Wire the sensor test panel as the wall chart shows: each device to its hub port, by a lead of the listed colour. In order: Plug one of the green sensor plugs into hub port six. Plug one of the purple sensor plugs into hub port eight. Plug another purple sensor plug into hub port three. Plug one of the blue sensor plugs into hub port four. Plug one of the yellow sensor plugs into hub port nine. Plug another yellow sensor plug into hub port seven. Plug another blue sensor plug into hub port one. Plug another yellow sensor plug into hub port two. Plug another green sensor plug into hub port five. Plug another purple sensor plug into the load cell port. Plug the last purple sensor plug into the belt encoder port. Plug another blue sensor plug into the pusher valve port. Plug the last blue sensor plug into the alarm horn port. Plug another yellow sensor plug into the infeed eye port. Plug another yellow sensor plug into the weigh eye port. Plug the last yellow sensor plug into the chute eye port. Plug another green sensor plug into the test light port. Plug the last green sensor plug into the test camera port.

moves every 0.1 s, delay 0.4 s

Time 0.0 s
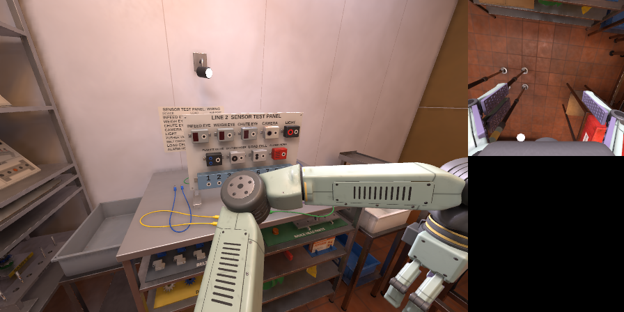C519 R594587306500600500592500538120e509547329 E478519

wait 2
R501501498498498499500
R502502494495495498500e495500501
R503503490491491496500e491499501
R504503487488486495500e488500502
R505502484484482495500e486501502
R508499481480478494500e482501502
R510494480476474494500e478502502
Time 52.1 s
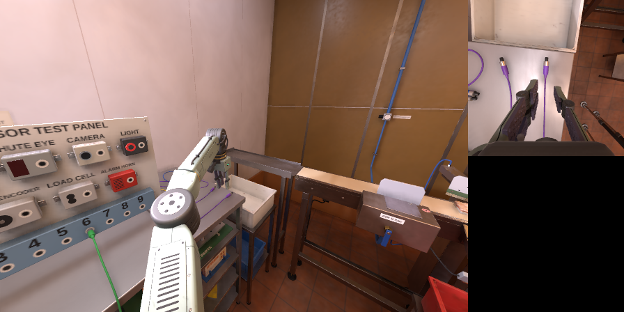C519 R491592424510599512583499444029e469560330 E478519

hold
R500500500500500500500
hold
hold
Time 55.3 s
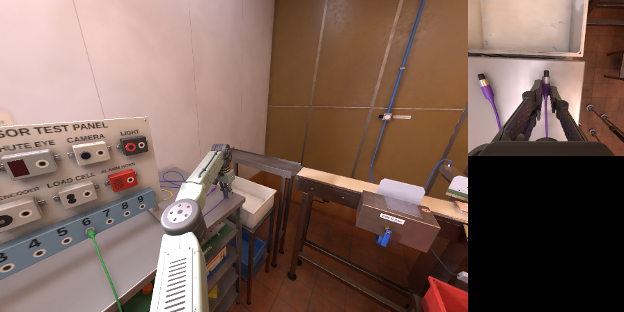C519 R494610429510598514580500441013e471570333 E478519

R500488500
R500497500
hold
hold
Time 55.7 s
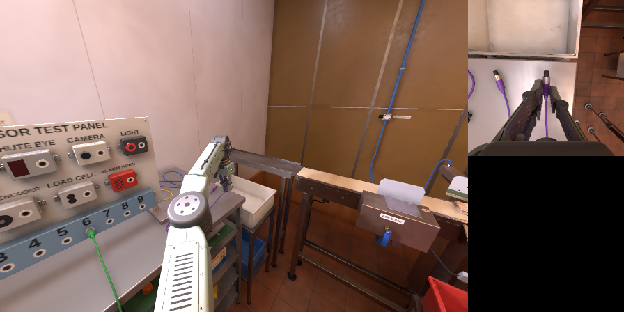C519 R494599428511598514580500441013e476564333 E478519

hold
hold
hold
hold
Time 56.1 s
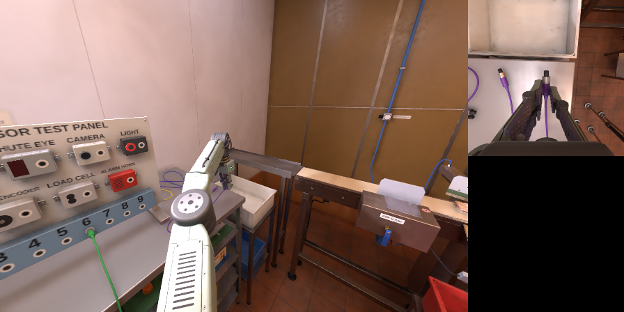C519 R494597428510598514580500440013e478562333 E478519

hold
hold
hold
hold
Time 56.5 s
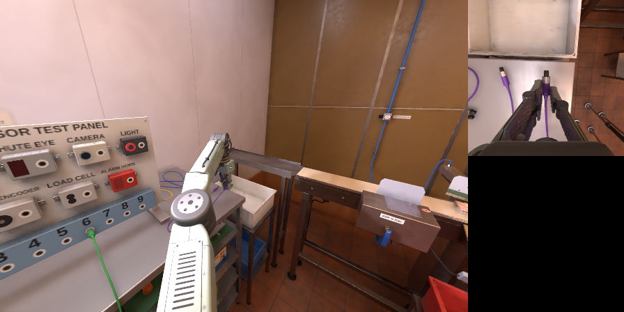C519 R494597428510598514580500441013e478562333 E478519

hold
hold
hold
hold
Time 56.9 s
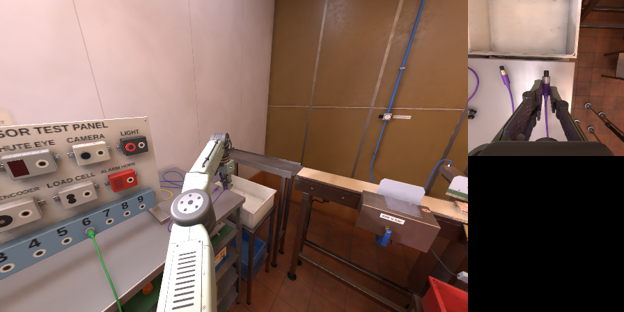C519 R494597428510598514580500441013e478562333 E478519

hold
hold
hold
hold
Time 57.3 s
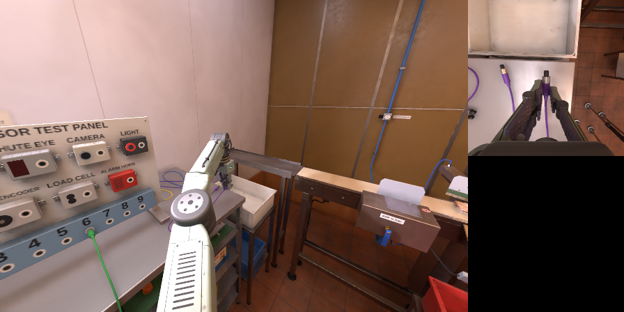C519 R494597428510598514580500441013e478562333 E478519

hold
hold
hold
hold
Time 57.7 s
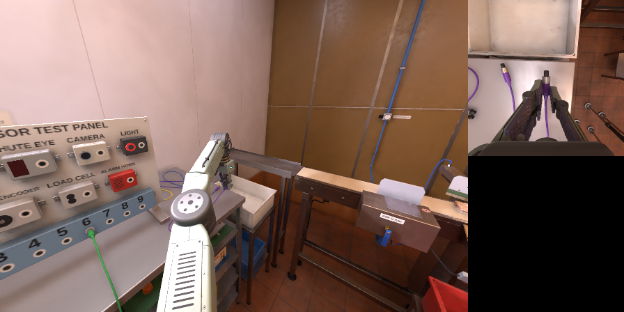C519 R494597428510598514580500441013e478562333 E478519

hold
hold
hold
hold
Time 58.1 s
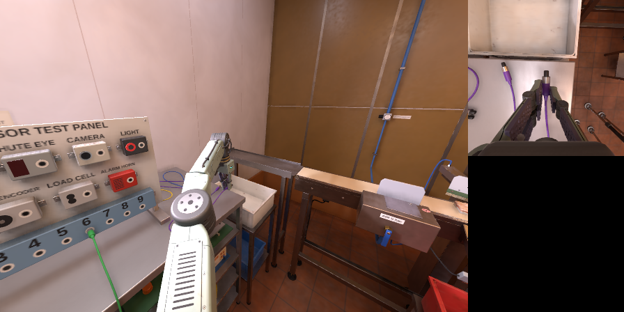C519 R494597428510598514580500441013e478562333 E478519

hold
hold
hold
hold
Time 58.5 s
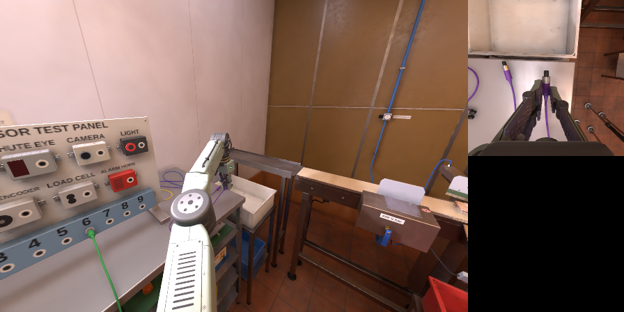C519 R494597428510598514580500441013e478562333 E478519

hold
hold
hold
R499488500502499501500
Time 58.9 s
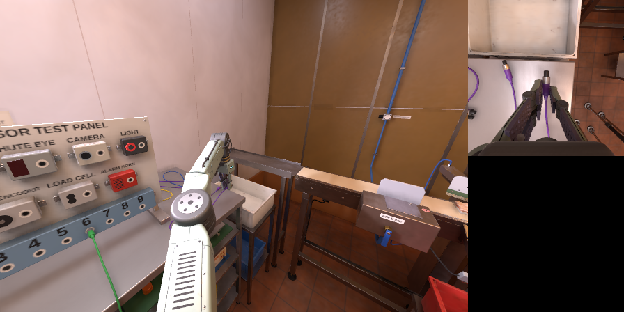C519 R494597428510598514580500441013e478562333 E478519

R498475500504497502500
R497456498507494502500
R496444496509493503500
R493439494511492503500e482469483
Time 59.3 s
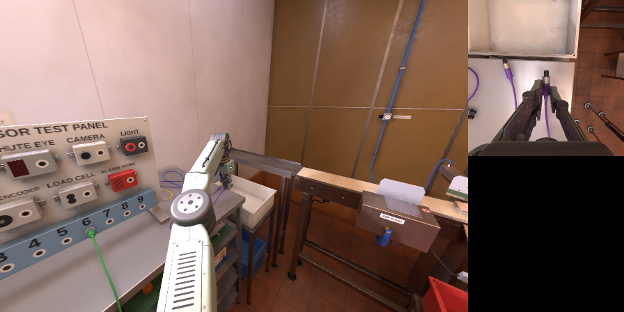C519 R494597428510598514580500441013e478562333 E478519

R493437492513491502500e479468480
R490438490514491501500e476471478
R490440489514491500500e478478480
R488441487515492499500e476486484
